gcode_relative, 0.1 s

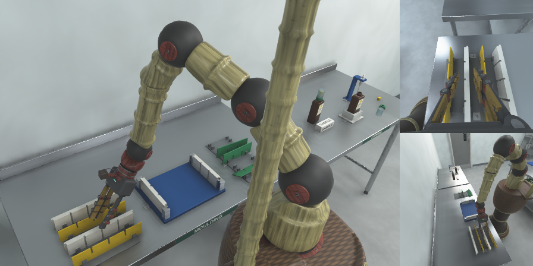R 432 438 103, -13 56 -82, 98 21 -1, 40. Base. Camera -391 543 1052, 70 -39 -59, -44 -89 6

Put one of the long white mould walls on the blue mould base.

G91 G1 X-0.1 Y0.8 Z0.4
